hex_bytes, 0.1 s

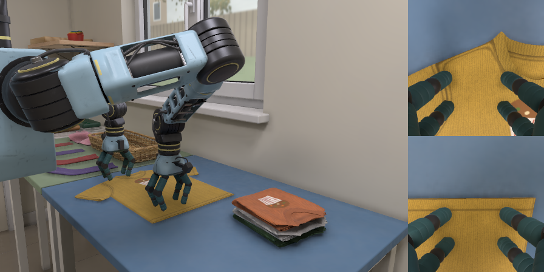R -91 356 837, 0 100 0, -75 0 -66, 49, tips 19 -33 131, 19 32 131, -19 32 131, -19 -33 131. L -296 356 1067, 0 100 -1, 75 0 66, 50, tips 19 33 131, 19 -33 131, -19 -33 131, -19 33 131. Base. Camera 392, 0 21 98, 100 -1 0

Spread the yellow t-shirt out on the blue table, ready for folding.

7FC80081C8008008008EE8008008008008008008008008008008008007FF8008198008008008CF800800800800800800800800800800800800800800800
